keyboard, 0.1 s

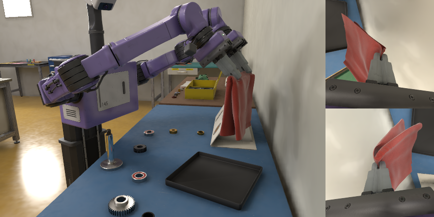R 199 109 711, 63 75 -20, -64 64 41, 3. L 255 106 796, 44 75 -50, 64 -65 -41, 3. Base. Camera 466, -1 27 96, 100 2 0

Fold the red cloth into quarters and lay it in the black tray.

R> x3 L> x3
